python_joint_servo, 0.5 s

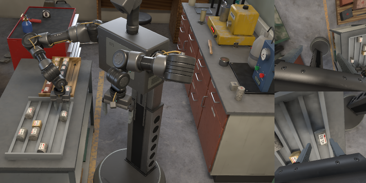R joints 74 46 -109 128 -72 -28 124, 339 -289 917, 0 -1 -100, -72 70 0, 59. L joints 133 39 -111 135 -71 29 -155, 387 250 1240, 0 0 -100, 34 -94 0, 110. Torso joints 876. Base. Camera 1066 949 2128, -60 -52 -61, -69 73 5
right.servo_j([1.286, 0.809, -1.903, 2.238, -1.260, -0.483, 2.159])
right.gripper.move(0.059)
left.servo_j([2.330, 0.678, -1.937, 2.363, -1.245, 0.499, -2.702])
left.gripper.move(0.110)
torso.move(0.876)
base.move(0.000, 0.000, 0.000)

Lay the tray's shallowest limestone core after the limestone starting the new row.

right.servo_j([1.270, 0.795, -1.900, 2.213, -1.249, -0.491, 2.153])
left.servo_j([2.330, 0.678, -1.936, 2.363, -1.244, 0.500, -2.701])
